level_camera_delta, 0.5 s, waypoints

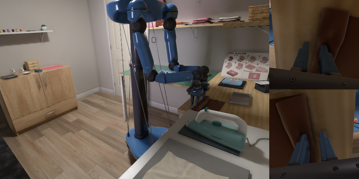R 416 550 1071, 0 100 0, -76 0 65, 25. L 505 551 1174, 0 100 0, 76 0 -65, 25. Base. Camera 1380, -2 36 93, 100 6 0

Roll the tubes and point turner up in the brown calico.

R519501484500500500501 L519501484500500500501 B500500500
